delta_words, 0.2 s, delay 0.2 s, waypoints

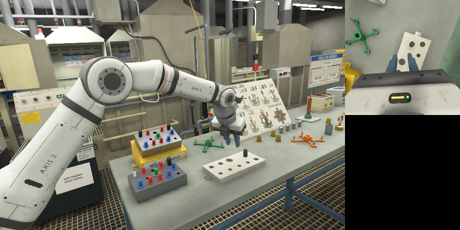R 209 323 699, 27 91 33, 76 1 -65, 28. Base. Camera 415, -2 26 96, 100 9 0

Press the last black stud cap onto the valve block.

R right 51 down 16 away 10 cw 2 B501500500
